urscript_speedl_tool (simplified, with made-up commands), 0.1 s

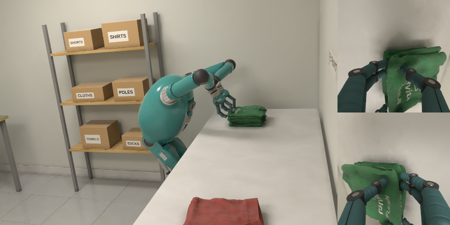R 326 721 2364, 45 88 -16, -83 48 29, 27, tips 0 -23 146, 12 21 147, -12 22 147. L 371 721 2499, 45 88 -16, 83 -47 -30, 28, tips 0 23 146, 12 -22 147, -12 -23 147. Base. Camera 809, -3 27 96, 99 11 0

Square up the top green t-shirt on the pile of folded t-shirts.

right: speedl(in_tool([-0.003, 0.017, -0.028, -0.12, -0.01, -0.01]), a=5)
right: rq_move(197)
right: set_thumb([0.000, 0.000, 0.000])
right: set_index([0.000, 0.000, 0.000])
right: set_middle([0.000, 0.000, 0.000])
left: speedl(in_tool([0.003, -0.012, -0.017, 0.16, -0.08, -0.04]), a=5)
left: rq_move(197)
left: set_thumb([0.000, 0.000, 0.000])
left: set_index([0.000, 0.000, 0.000])
left: set_middle([0.000, 0.000, 0.000])
set_base([0.000, 0.000, 0.00])
